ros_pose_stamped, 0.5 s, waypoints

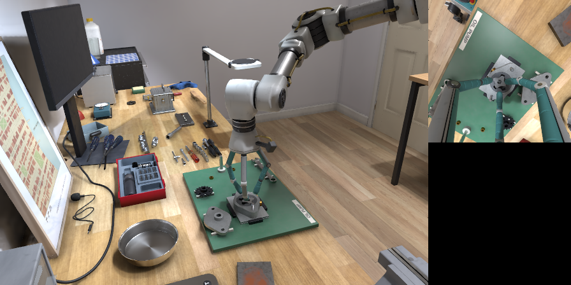R 524 -341 69, -4 -1 -100, 100 2 -4, 32, tips 0 -26 199, 18 10 198, -18 10 198. Base. Camera 834 381 605, -26 -86 -43, -95 32 -5
pose: {position: {x: 0.5241, y: -0.3408, z: 0.0690}, orientation: {x: -0.698, y: -0.715, z: 0.015, w: 0.010}}
gripper: {position: 0.0323}
thumb: {thumb_x: 0.0000, thumb_y: -0.0262, thumb_z: 0.1992}
index: {index_x: 0.0177, index_y: 0.0104, index_z: 0.1980}
middle: {middle_x: -0.0182, middle_y: 0.0104, middle_z: 0.1982}
base: {forward: 0.0000, left: 0.0000, turn_left: 0.000}

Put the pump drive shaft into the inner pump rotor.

pose: {position: {x: 0.5240, y: -0.4205, z: 0.1049}, orientation: {x: -0.763, y: -0.646, z: 0.011, w: 0.006}}
gripper: {position: 0.0454}
thumb: {thumb_x: 0.0000, thumb_y: -0.0292, thumb_z: 0.1992}
index: {index_x: 0.0247, index_y: 0.0144, index_z: 0.1990}
middle: {middle_x: -0.0252, middle_y: 0.0144, middle_z: 0.1992}
